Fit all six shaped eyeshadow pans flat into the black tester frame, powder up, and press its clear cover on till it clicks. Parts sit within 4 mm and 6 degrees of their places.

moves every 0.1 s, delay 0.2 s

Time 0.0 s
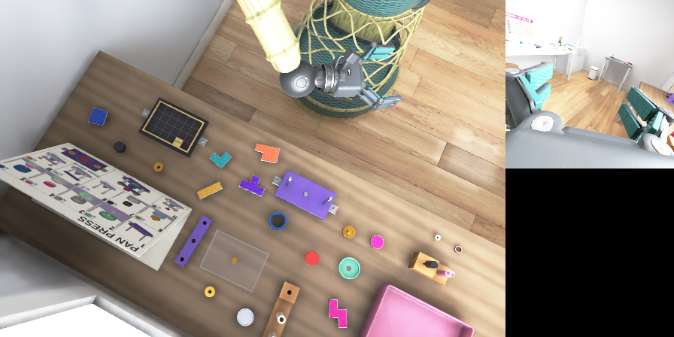C578 R579717354600507505505503400112e468647436

hold
B500500506
B500500521
R502500499 B500500539
B500500550
B500500550
B500500539
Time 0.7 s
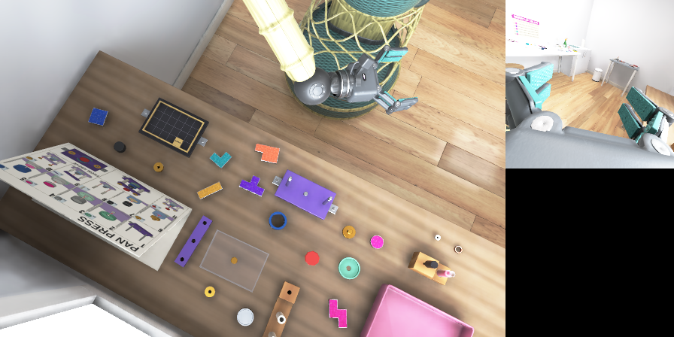C578 R590717352599507513513503401112e471647427

B500500521
hold
R498500501
hold
hold
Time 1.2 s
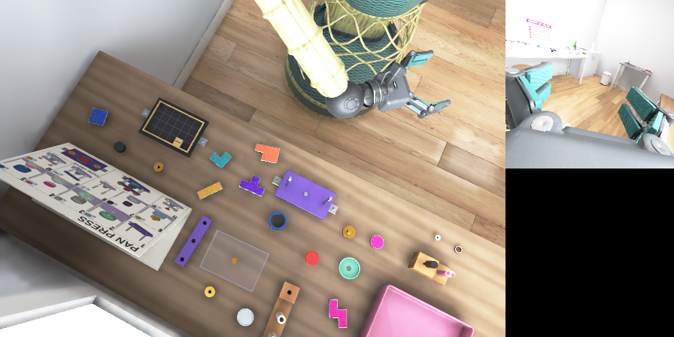C578 R603717351597507523522503403112e480647411

hold
hold
R497501499500500501460
R491504497499501502460
R479508494499503505460
R467513492498505508475
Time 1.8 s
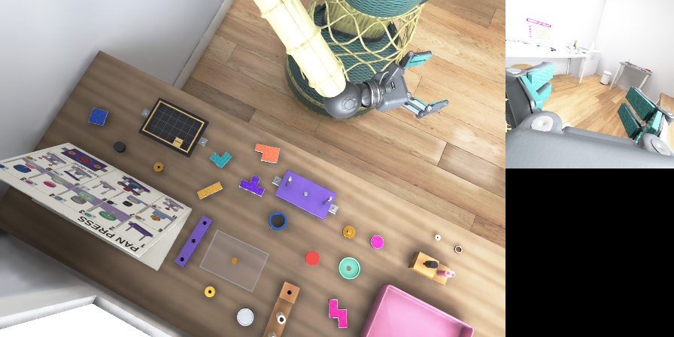C578 R602718351597508522522503403104e479646412

R458517489497505510500
R454519487498506511500
R454519486498506511500
R454519487498506511500
R454519487499506512500
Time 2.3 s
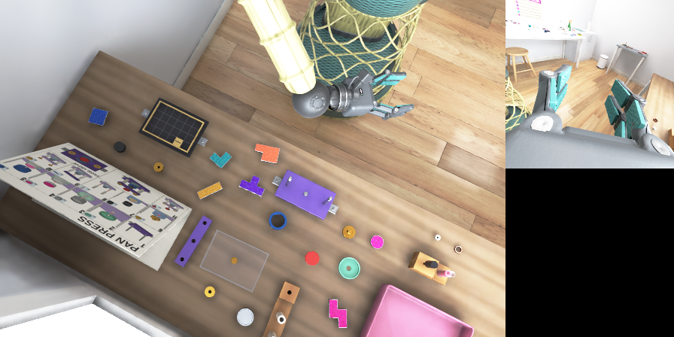C578 R581726345596524512512503401069e475643420

R454520486499506512500
R454520486499506512500
R453520485499506512500
R454520486500506512500
R454521486500507513500
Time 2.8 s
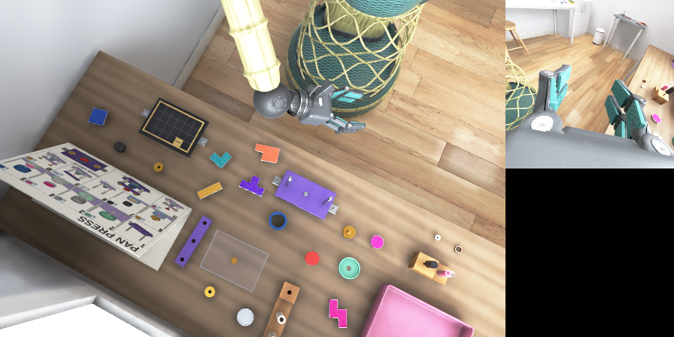C578 R556737338590543501500502400069e474638427

R454520485500507513500
R454520485500506512500
R454521485501506512500
R454523485501507512500
R456526485501506512500
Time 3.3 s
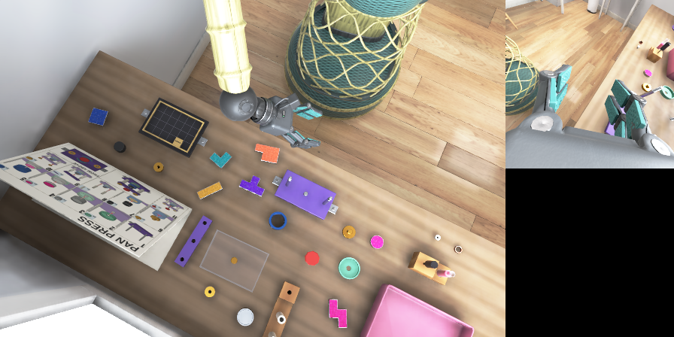C578 R530748331578561491488501401069e476635428

R460528486501506511500
R471528489501504508500
R483525494501503505500
R493516497
R498508499
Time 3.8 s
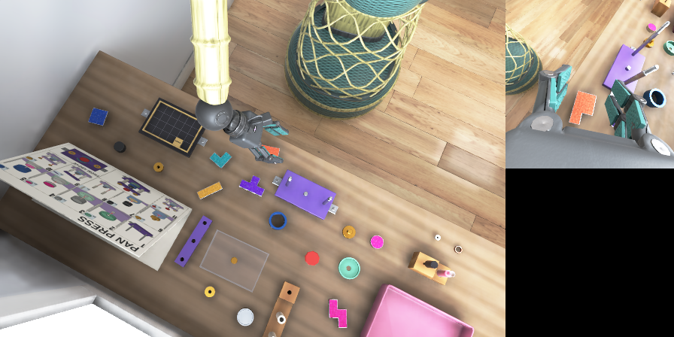C578 R510762324566574486479500402069e479638422

hold
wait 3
R501500500
R502500500
hold
hold
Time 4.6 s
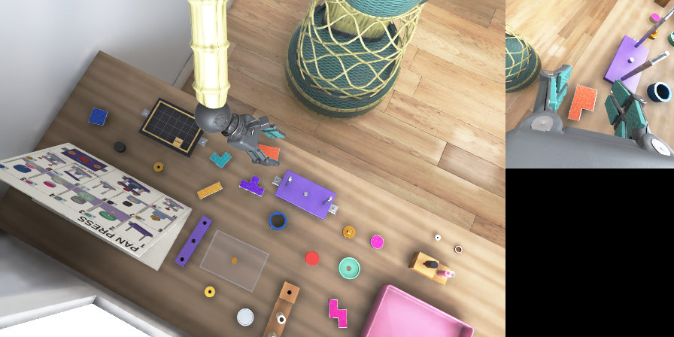C578 R509765324565575485477500403069e479640420

hold
R499501500500500500494
R499503500
R498508500
R497512500
R497515500
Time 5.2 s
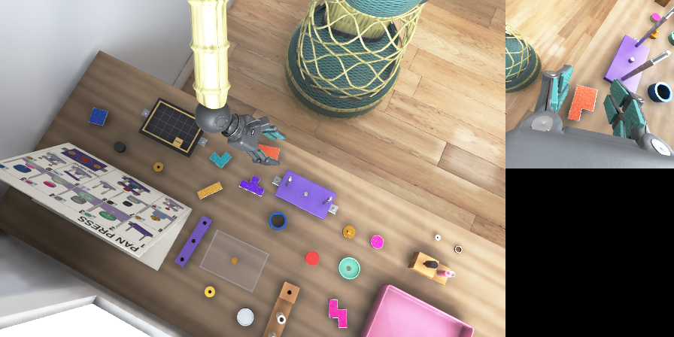C578 R509766324565575485477500403063e479640419

R499514501
R500510500
R500505500
hold
hold
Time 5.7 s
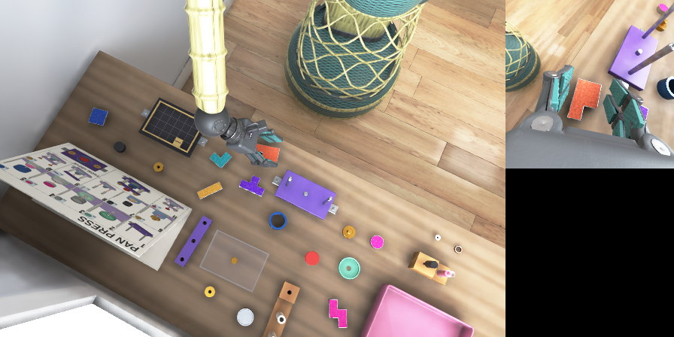C578 R508773324565575485477500403063e477644417

R501500500500500501474
hold
hold
hold
R500499500
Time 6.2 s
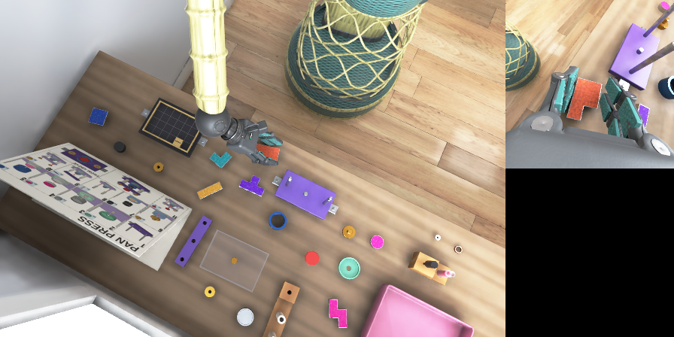C578 R508773324564575485477500403046e477644417

R500496500
R500491500
R499481501500502500500
R497472501500505500500
R492468502500510500500
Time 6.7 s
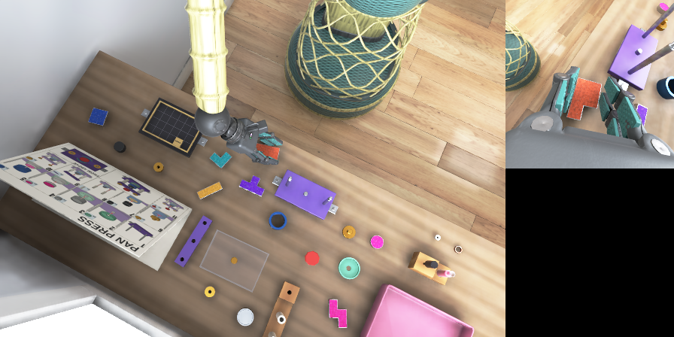C578 R508772324564575485477500403046e478643417

R488471502500514500500
R486481502500517500500
R485491502500518500500
R485496503500519500500
R484499503500519500500
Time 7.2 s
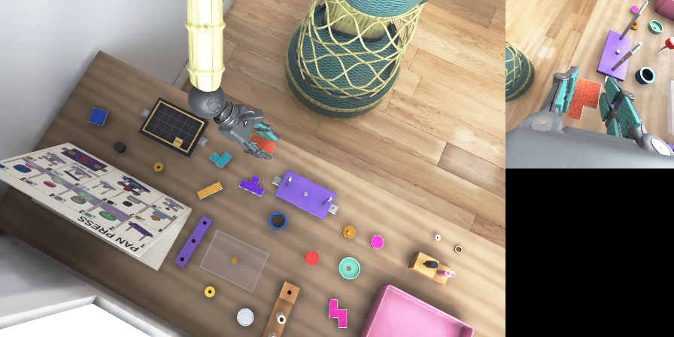C578 R503758325560575472458500409046e479633428

R484499503499519500500
R484500503500519500500
R484499503500520501500
R485499503500519501500
R485499503500519500500
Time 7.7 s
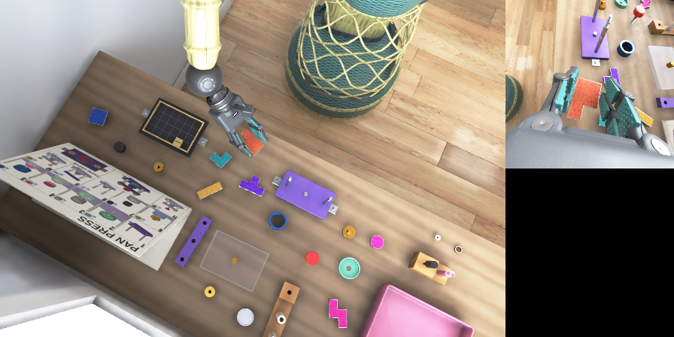C578 R494757326547575453428500430046e477629438

R484500503500519500500
R483500503500519500500
R484499504500519500500
R485499504500519501500
R485500503500519501500
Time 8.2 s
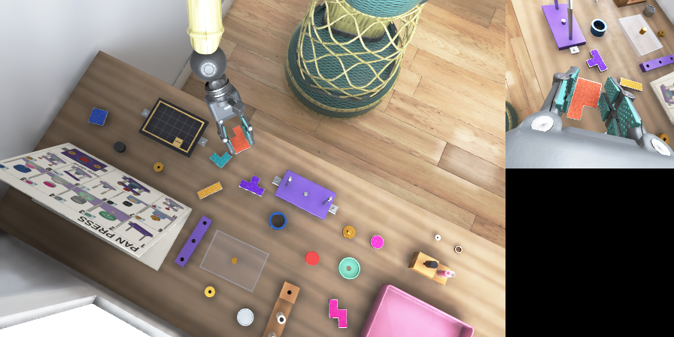C578 R485757328527575439408500460046e475627446

R484500503500520500500
R484500504500519500500
R484499504500519500500
R484499503500519500500
R484500503500519500500
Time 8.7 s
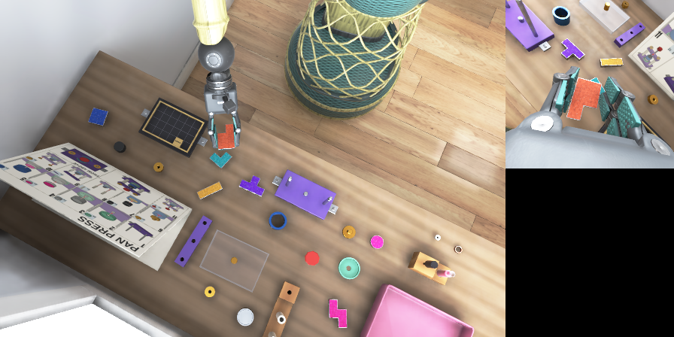C578 R476757330503575434400500496046e469629453

R485500504500519500500
R484499504500519501500
R484499504500519501500
R485499504500519500500
R485499504500519500500
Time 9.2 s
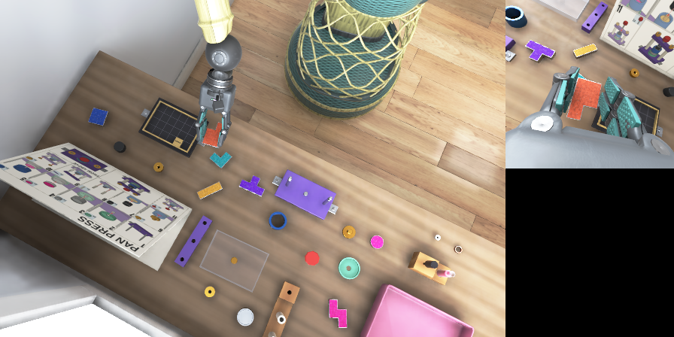C578 R467757332480575437405500531046e463633456

R484499504500520501500
R485500504500520501500
R485500504500519500500e512496485
R484499504500519500500
R484499504500519500500
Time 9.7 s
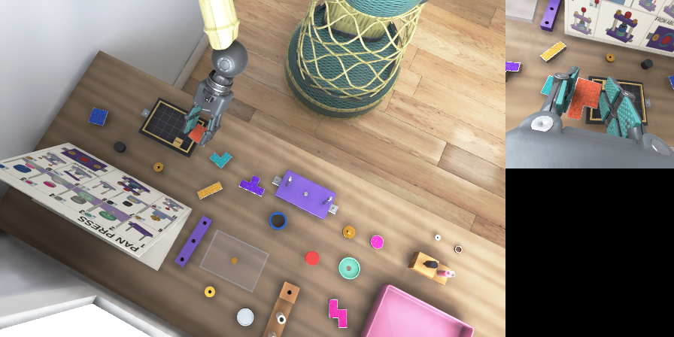C578 R458757334458575449423500564046e465633451

R485500504500519501500
R485500505500519501500
R485499505500519500500
R485499505500519500500
R485499505500519500500
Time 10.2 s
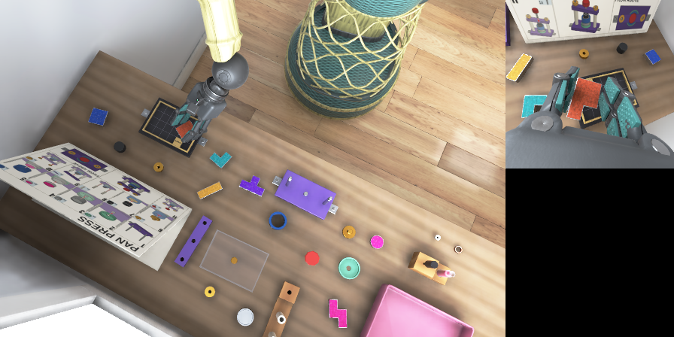C578 R449757337443575467450500587046e470632443

R485500504500520500500
R485499504501520500500
R485499505501519501500
R486499505500519501500
R486500504500519500500
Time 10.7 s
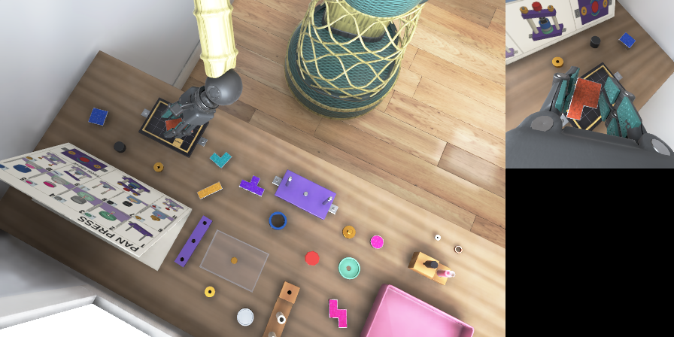C578 R441757340435576490485500599046e473633435

R485500504500519500500
R485500505500519501500
R486502505500519501500
R487507504500518500500
R487514504500516500500
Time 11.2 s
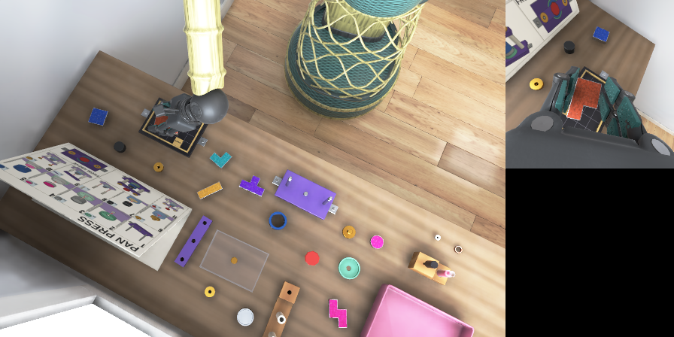C578 R432757342436575514521500598046e475638427

R490517503500512500500
R495517502500507500500
R499512501500503501500
R500506500
hold
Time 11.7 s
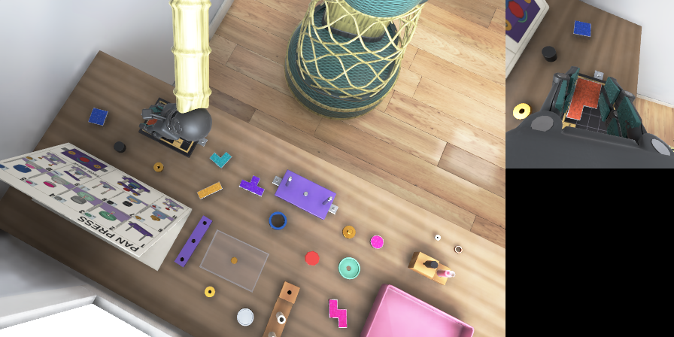C578 R426765344442575530545500589046e473645420

hold
hold
R500500501
R499501501
R497502502499501500500
R496503503
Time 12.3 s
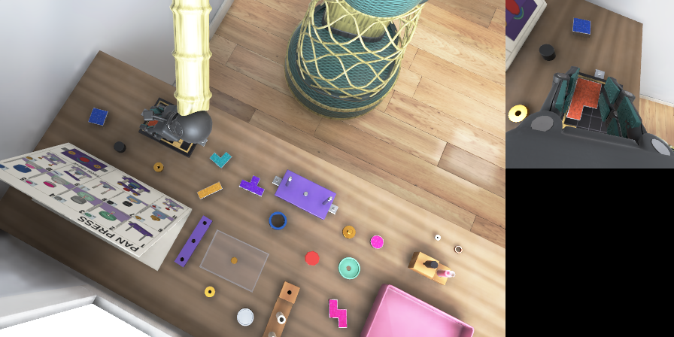C578 R426766344441575530546500589046e473646419

R497503503
R498503502
R500506501
R500508500
R500507499
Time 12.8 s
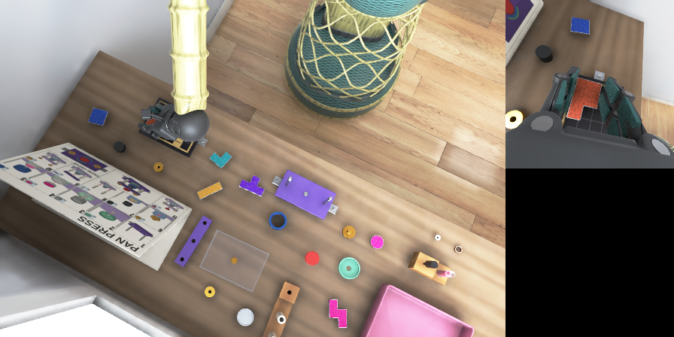C578 R424768346441575530547501588046e472647419

R499505499
R498502499
R498500499
R498500500
R499500500
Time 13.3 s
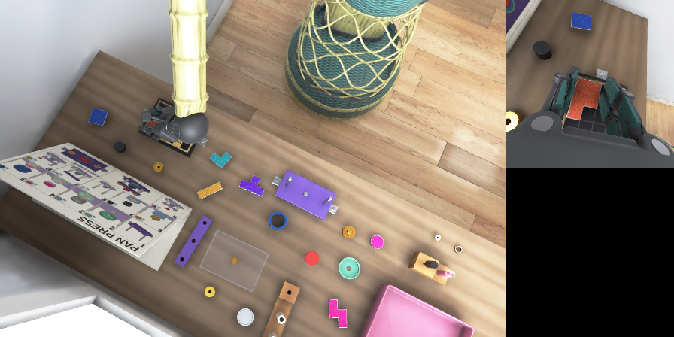C578 R424771345441575530547501588046e471649418

hold
hold
R500500500500500500510
R500500500500500500508
hold
hold
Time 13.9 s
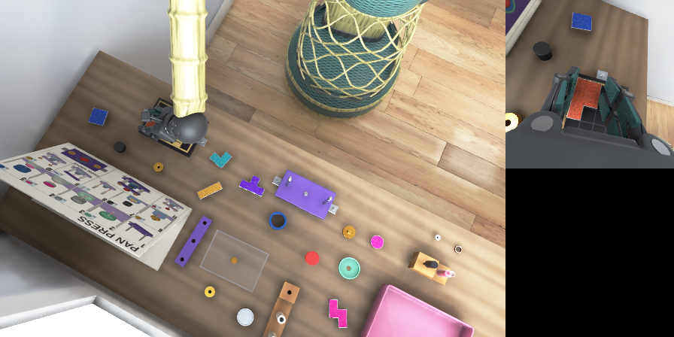C578 R423771345441575530546500589047e471649418

R501498500
R501495500
R502486498500499500503
R505476494500497501500
R512470486500493502500
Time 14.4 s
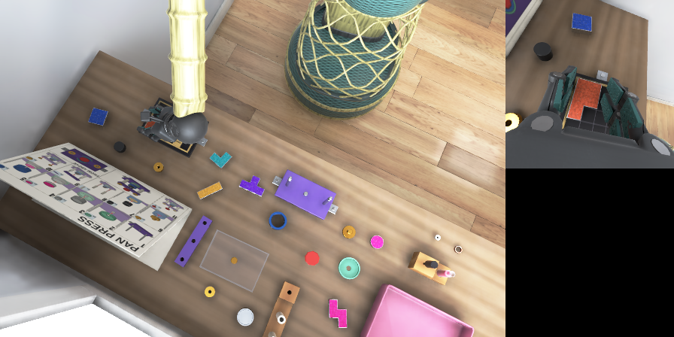C578 R423771345441575530546501589054e471649418

R521472477501487503500
R526480470502484503500
R528490467502482504500
R529497465501481504500
R530499465500481504500
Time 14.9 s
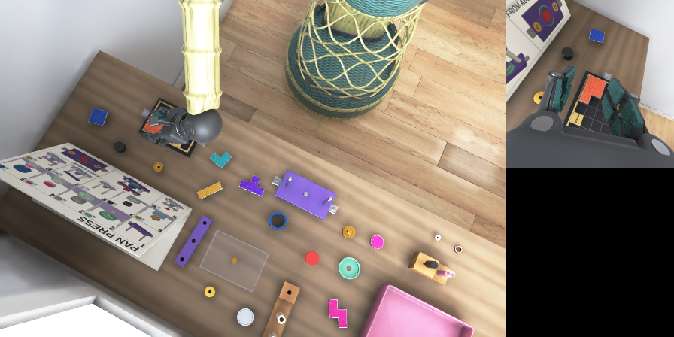C578 R431758336434573520530501595057e478642418

R531499465500481504500
R530499466500480504500
R530500466499480504500
R530501467499481504500
R529504467499481504500e519500486
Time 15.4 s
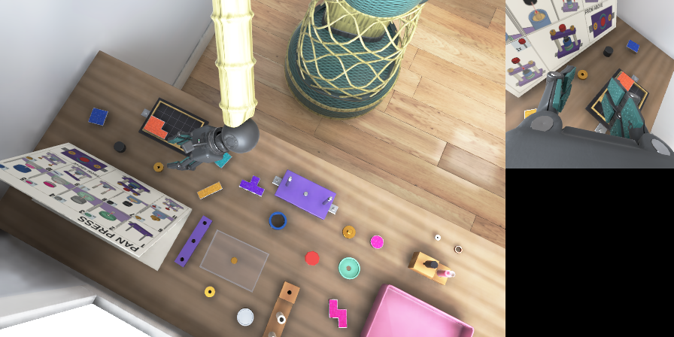C578 R447757317426567496494500600057e489640410

R528510468498482504500
R524515474498485503500
R516518483499489502500
R508516491499494501500
R503511497
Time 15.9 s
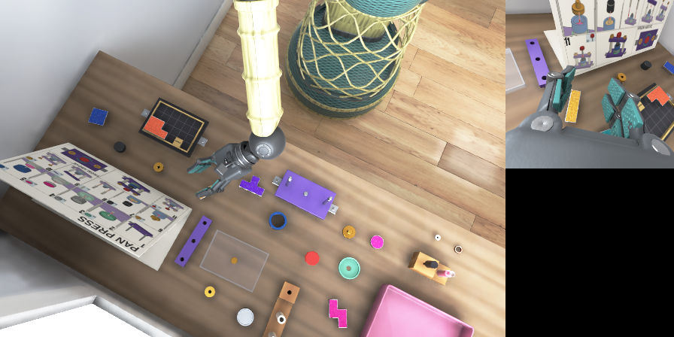C578 R462761299427561470462500593057e498642403

R501504499500499500500
R500501500
hold
hold
hold
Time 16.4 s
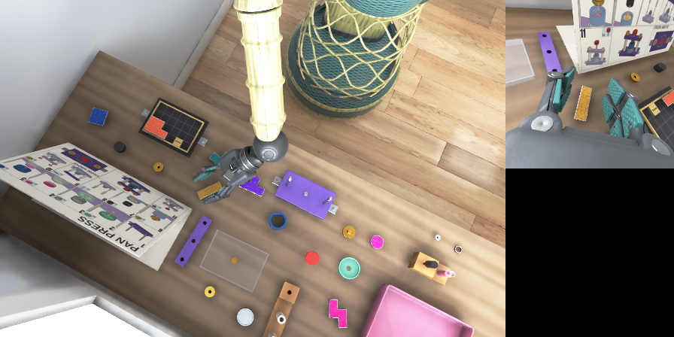C578 R464766297428560465457500590057e498645400

R500501501500500500482
R500503501
R501507501
R501511501
R501513500
R500512500
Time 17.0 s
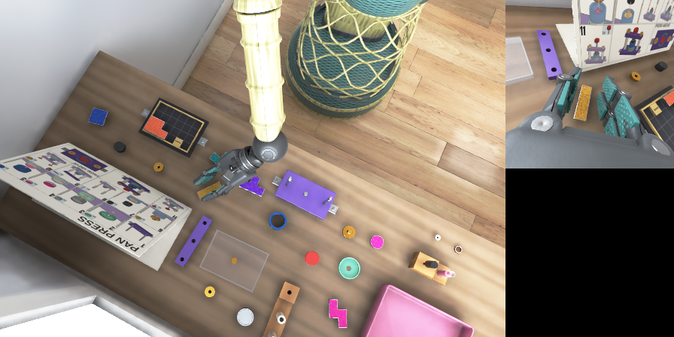C578 R464767297428560466457500590039e498645399

R500508500
R500505500
hold
hold
R501499501500500500474
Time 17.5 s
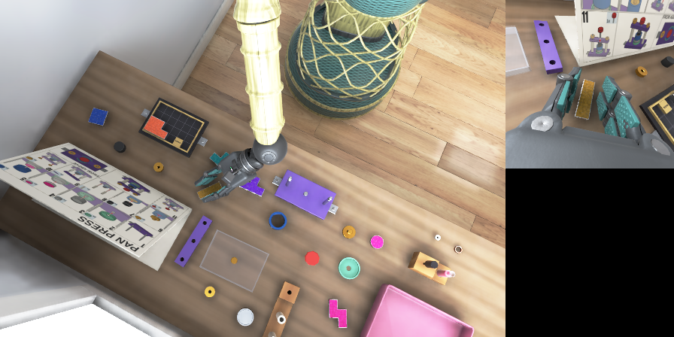C578 R464773297428560466457500590039e498649397

hold
R500500500
hold
R500500500
R500497500
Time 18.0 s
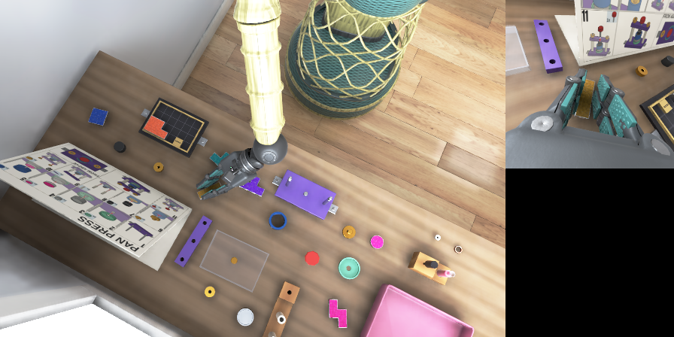C578 R464773297428560466457500590022e498649397

R500492501
R499480505500498500500
R496471511500495500500
R491467523500490500500
R487471534500485500500e477467550
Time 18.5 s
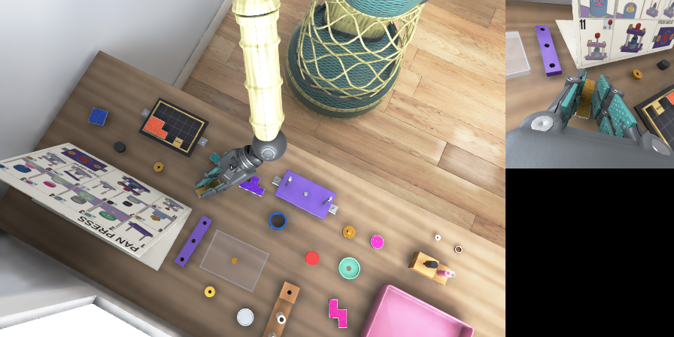C578 R464767298429560464455500589022e497646399

R485481541500482500500e468474555
R485492543500481500500e459485557
R485499542500481499500e453495560
R484502542500481499500e449503563
R485507542500481500500
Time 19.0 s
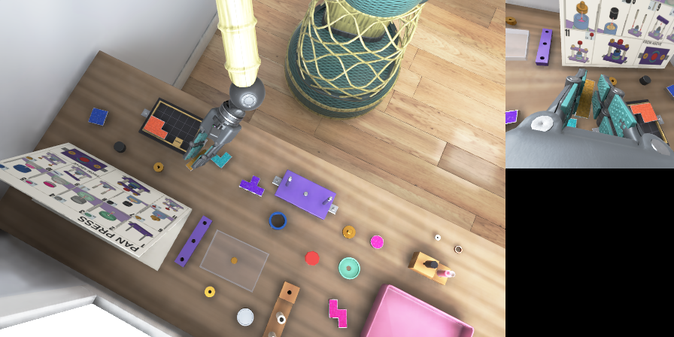C578 R457757318443560444430500571022e483632426

R487514538500483500500
R490519528500487500500
R494519517500492500500
R498513507
R500506502
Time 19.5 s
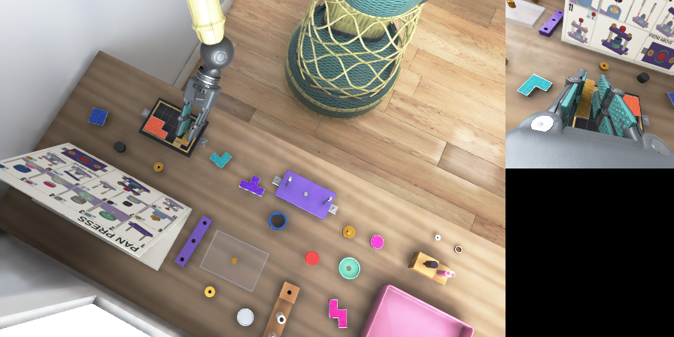C578 R450764337462560429412501548022e456640456

R501502500
hold
hold
hold
R500499499
R499500498
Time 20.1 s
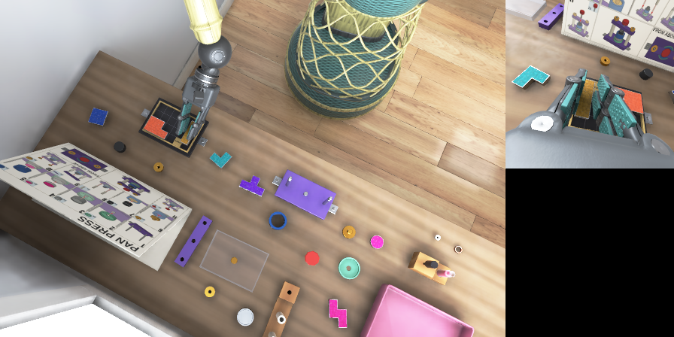C578 R450767338463560429412500547022e452644459

R499501496
R498502494
R499502495
R499501497500500499500
hold
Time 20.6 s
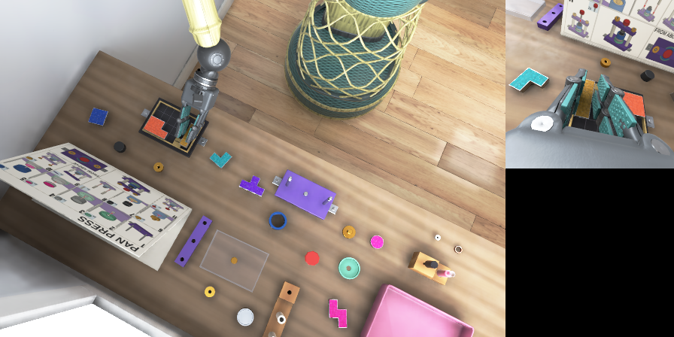C578 R449767336463560429412500547022e452644457

R500501500
R501505501
R501508500
R500508500e497505495
R500506499
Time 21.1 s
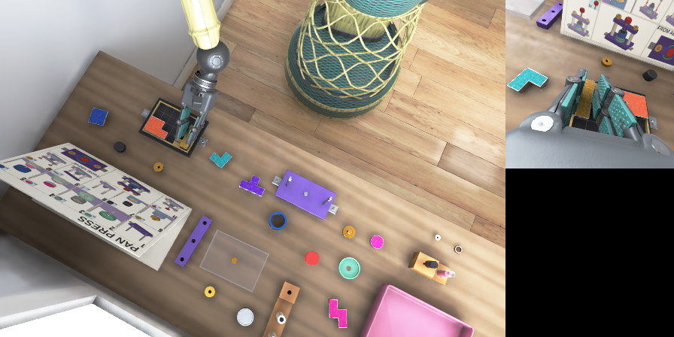C578 R449769336463560429412501547022e451646457

hold
R501500499
hold
hold
R501500499500500500510
R501500499500500500508
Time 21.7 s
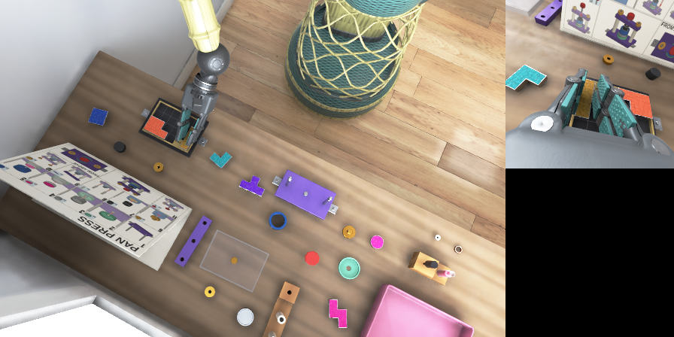C578 R449771336463560429412501547022e450647455

hold
hold
hold
R500496500
R500492500500500500539
R496483502
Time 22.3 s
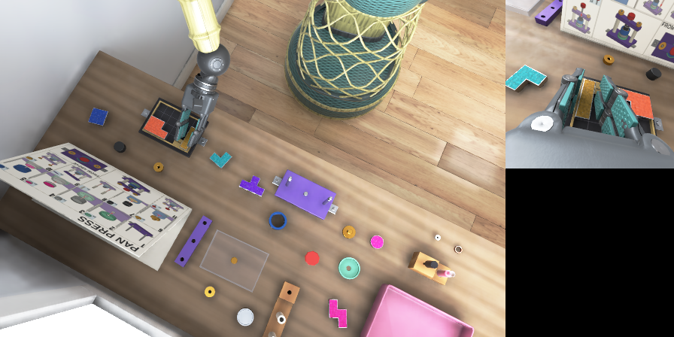C578 R449771335463560429412501547030e450647454

R489475503501499500500
R476472506502498499500e512479520
R464475508502497499500e510481523
R455484510503496499500
R451492512503495499500
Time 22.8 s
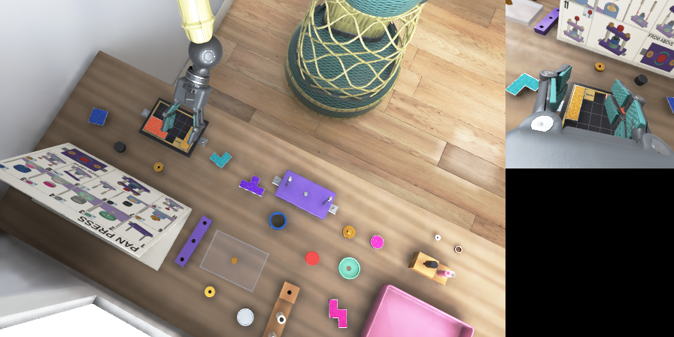C578 R443762337465561429411501545069e454640461

R449497512503495499500
R449499512504496499500
R450500511504496499500
R450499511504496499500
R449501512503496499500
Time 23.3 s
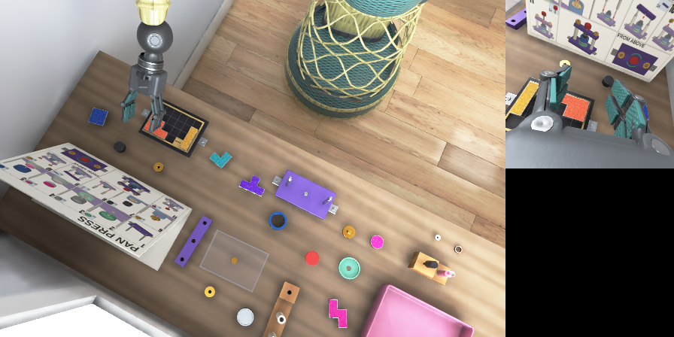C578 R417757343473566430407501537069e454638470

R450503512503495500500
R453509511503496500500
R458513510503497500500e486519496
R470516507502498500500e486520497
R483516504501499500500e488517498
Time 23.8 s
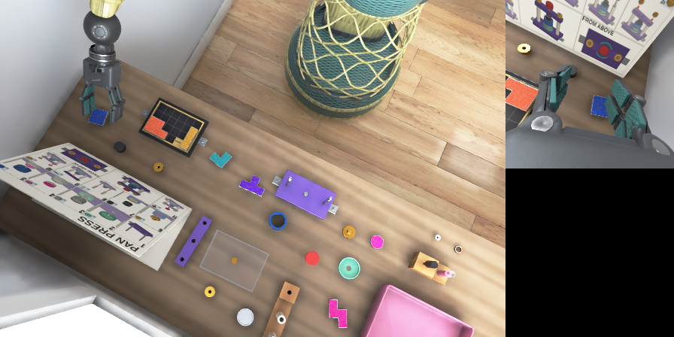C578 R389759350480571432404501529069e449643470

R494511501501499500500e493510499
R499505500
R501501500
hold
hold
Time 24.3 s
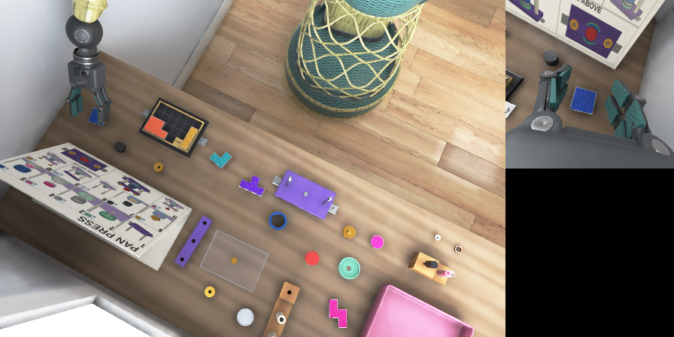C578 R380767352483573434403501526069e444651469

hold
R500501501500500500494
R501503500
R501506500
R501510501
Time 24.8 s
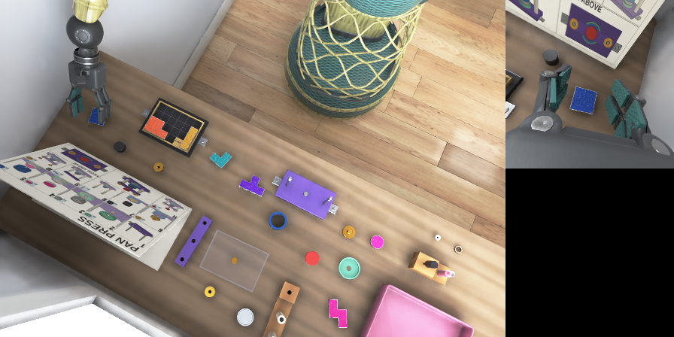C578 R380767352483573434403501526067e444651469

R501512501
R501511500
R501507500
R501504500
hold
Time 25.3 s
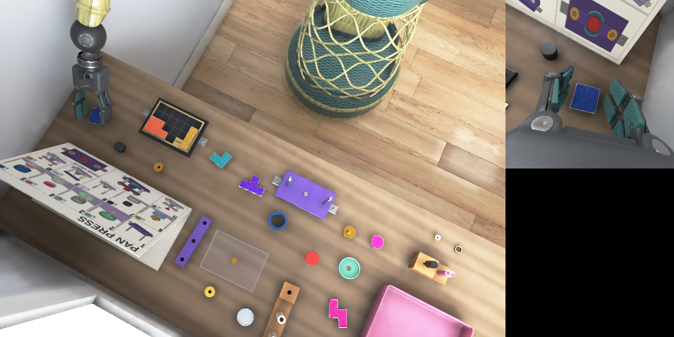C578 R380772352483573434403501526063e441655469

hold
R501499500500501500474
hold
hold
hold
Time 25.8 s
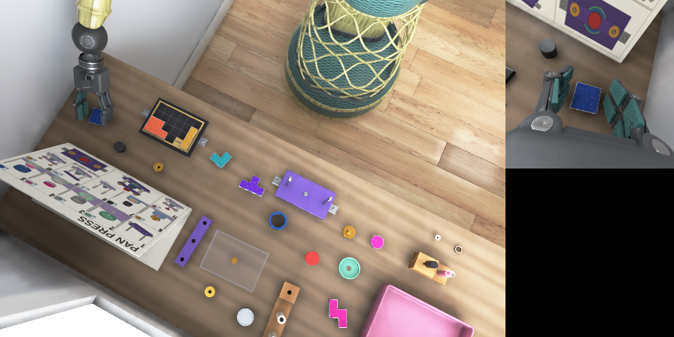C578 R380774352482573434404501527059e441655469

R500498500
R500496500
R502492500
R506482500
R513472501500501501500
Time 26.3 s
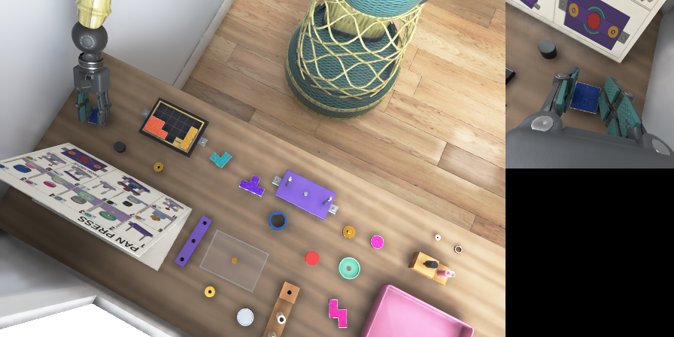C578 R380773352482573434404501527046e441655469

R526468502500503501500
R539470503500505500500
R548479503500506500500
R553488503501506500500
R554497503501507500500
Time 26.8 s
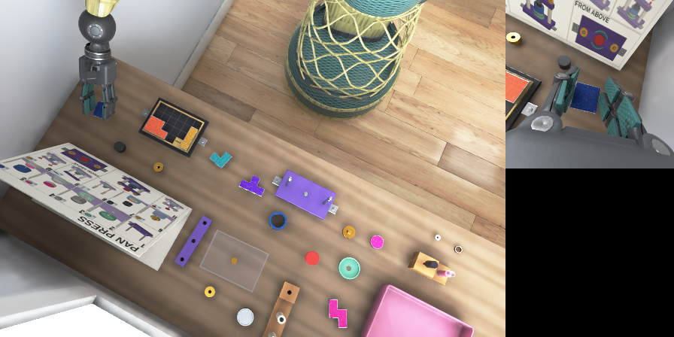C578 R390760353479572434405500531046e451641470

R551503503500507499500
R548510503500506499500
R545515503500505500500e507495492
R534517502500504500500e500501492
R521517501e494507495
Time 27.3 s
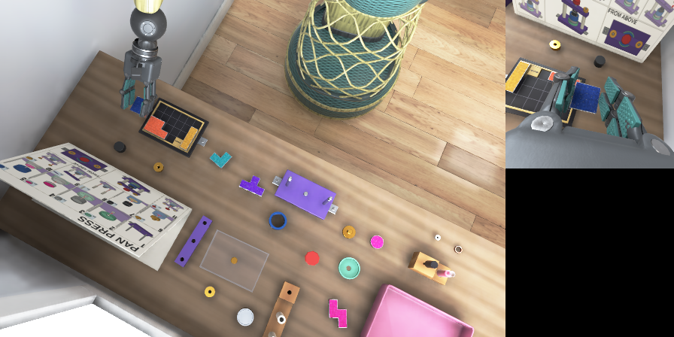C578 R418759354471573438410500543046e462630469

R509513501e493508498
R502506500e495505500
R501501499e497502500
Re499501499
hold
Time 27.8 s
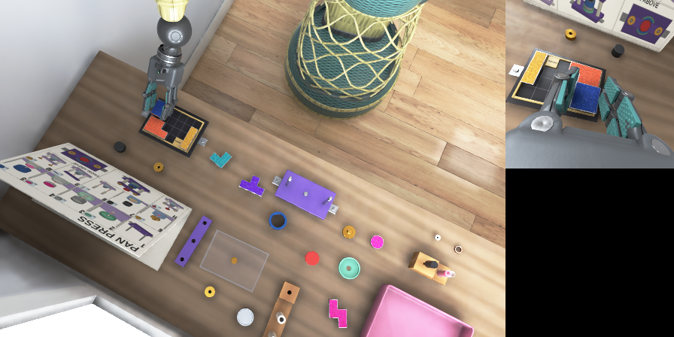C578 R428767355469573439411500546046e460632466

hold
hold
R501500500
R501501500500501499500
R500503500
